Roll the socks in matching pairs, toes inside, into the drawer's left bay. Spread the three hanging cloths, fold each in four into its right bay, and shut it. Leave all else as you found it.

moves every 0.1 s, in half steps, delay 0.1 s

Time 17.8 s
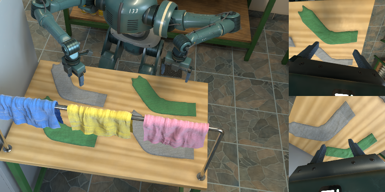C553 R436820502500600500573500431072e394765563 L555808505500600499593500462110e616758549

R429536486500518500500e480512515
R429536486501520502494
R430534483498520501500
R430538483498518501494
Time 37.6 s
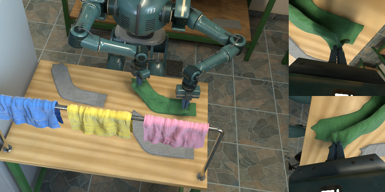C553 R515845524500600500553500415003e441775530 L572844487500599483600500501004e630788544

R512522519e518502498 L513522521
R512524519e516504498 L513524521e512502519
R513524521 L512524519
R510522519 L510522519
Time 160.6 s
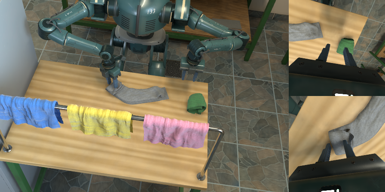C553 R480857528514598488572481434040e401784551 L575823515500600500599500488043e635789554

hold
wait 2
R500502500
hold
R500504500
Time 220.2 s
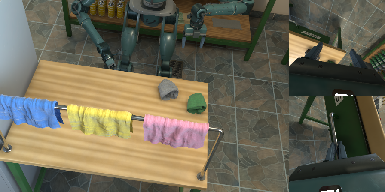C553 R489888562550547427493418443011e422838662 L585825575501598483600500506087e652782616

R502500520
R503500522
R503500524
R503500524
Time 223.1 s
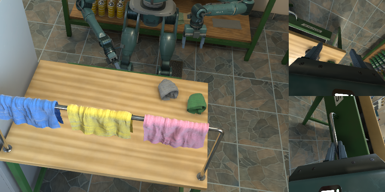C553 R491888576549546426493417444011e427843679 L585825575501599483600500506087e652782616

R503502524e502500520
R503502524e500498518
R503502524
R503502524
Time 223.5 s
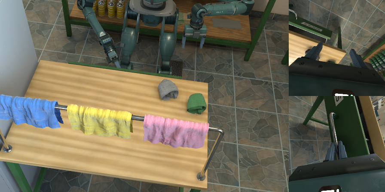C553 R491888579549546426493417444011e428844683 L585825575501599483600500506087e652782616

R503502524
R503502524
R503502524
R503502524
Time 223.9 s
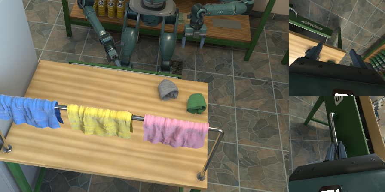C553 R491888581549546426493417444011e428844685 L585825575501599483600500506087e652782616

R503502524
R503502524
R503502524e502496518
R503502524e502498520
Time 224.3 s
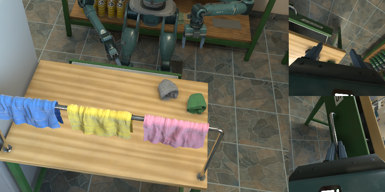C553 R492888584549546426493417444011e428843688 L585825575501599483600500506087e652782616

R503502524e502498520
R503502524e500496518
R501502522e498494516
R501502524
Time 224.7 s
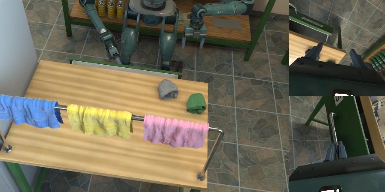C553 R492888586549546426493417444011e430844691 L585825575501599483600500506087e652782616

R501502524
R503502524
R501502524
R501502524
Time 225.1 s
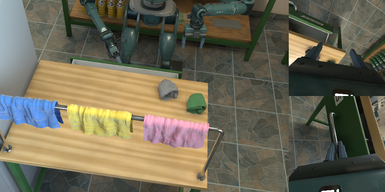C553 R492888589549546426493417444011e430843693 L585825575501599483600500506087e652782616

R501502524e502494518
R501502524e504496520
R501502524e502494518
R501502522
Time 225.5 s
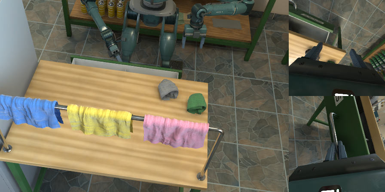C553 R492888591549546426493417444011e431843696 L585825575501598483600500506087e652782616

R501502522
R501502524
R501502524
R501502524
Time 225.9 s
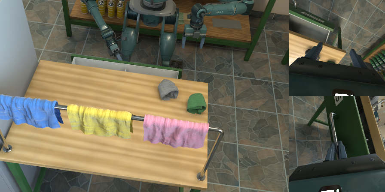C553 R493888593549546426493417444011e432843698 L585825575501599483600500506087e652782616

R501502524
R501502524
R501502524
R501502522e502492518
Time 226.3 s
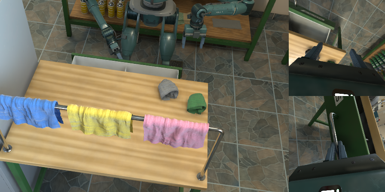C553 R493888596549546426493417444011e432842701 L585825575501599483600500506087e652782616

R501502524e504494520
R501502524e502492518
R501504524e500492516
R501504524
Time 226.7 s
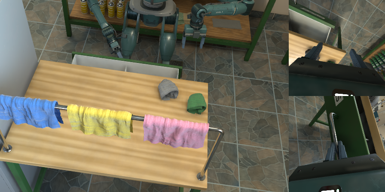C553 R493888599549546426493417444011e433841704 L585825575501599483600500506087e652782616

R501504524
R501504524
R501504524
R501504524
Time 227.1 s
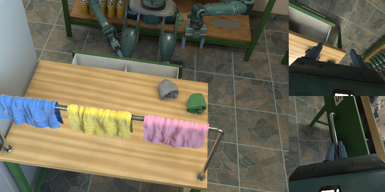C553 R494888601549546426493417444011e434841706 L585825575501599483600500506087e652782616

R501504524
R501504524
R501504524
R501504526
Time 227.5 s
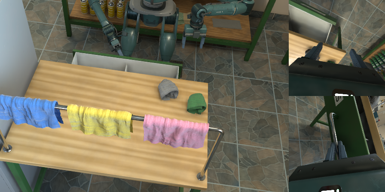C553 R494888603549546426493417444011e434840708 L585825575501599483600500506087e652782616

R501504524
R501504524
R501504524
R501504526e502488518
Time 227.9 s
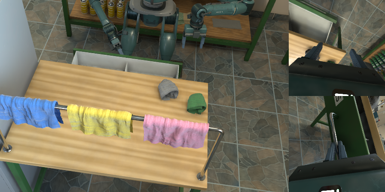C553 R494888606549546426493417444011e434839710 L585825575501599483600500506087e652782616

R501504524e504490518
R501504524e500490516
R501504524e498488514
R501504524
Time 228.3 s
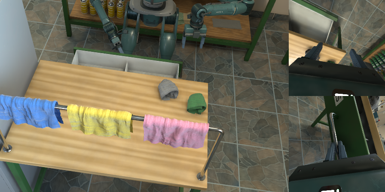C553 R495888608549546426493417444011e435838712 L585825575501599483600500506087e652782616

R501504524
R501504524
hold
hold
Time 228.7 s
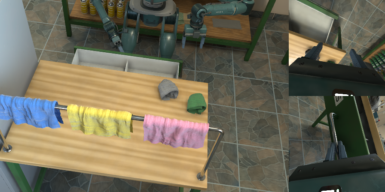C553 R495888611549546426493417444011e435836714 L585825575501599483600500506087e652782616

hold
L495500493
L488504479502500500504
L476508463
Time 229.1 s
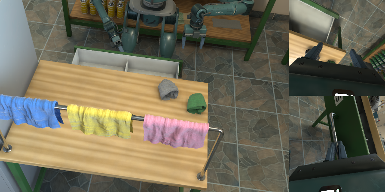C553 R495888611549546426493417444011e435836714 L585825574501599483600501506087e652782615

L466510448502498500505
L461510438504498500500
L460512434504498500503
L458512434504498502500
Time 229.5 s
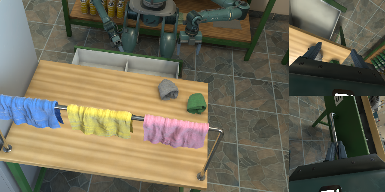C553 R495888611549546426493417444011e435836714 L578828562501599486600500507097e644783606

L458512434504498502503
L460510434502498500500
L460510432502498500503e441496460
L458512432502498500500
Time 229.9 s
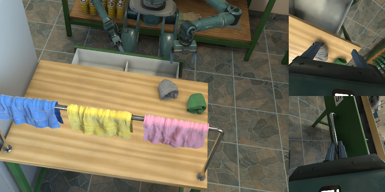C553 R495888611549546426493417444011e435836714 L569830548501599489600500509103e632785596

L458510434502498500503
L458512434502498500500
L458510434502498502503
L460510436504498502500
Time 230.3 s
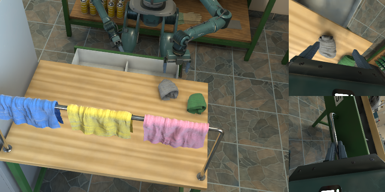C553 R495888611549546426493417444011e435836714 L561833534501600492599500511109e618785589

L463510440
L470508453
L483504472500500500500
L492500487
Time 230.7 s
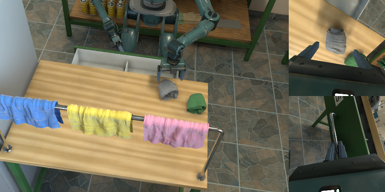C553 R495888611549546426493417444011e435836714 L554835523501600495599500511109e602785584

hold
hold
hold
L500498500
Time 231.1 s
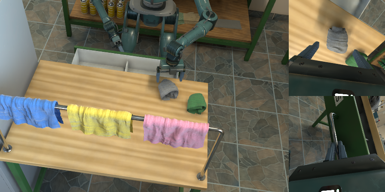C553 R495888611549546426493417444011e435836714 L553835522501600495599500511109e599785584

hold
L500504500500498500500
L502512498
L502522496500496500500
L501530494500494500500
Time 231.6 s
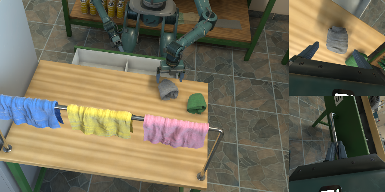C553 R495888611549546426493417444011e435836714 L554837521501600495599500512109e599786584

L501538494500494500500
L503540494500494500500
L502538496
L500538500500496500500e496512500
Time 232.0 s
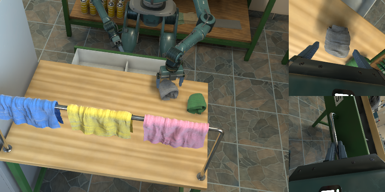C553 R495888611549546426493417444011e435836714 L554845520501600495599500517109e597789584

L498538500
L500538500
L500540500
L500536502
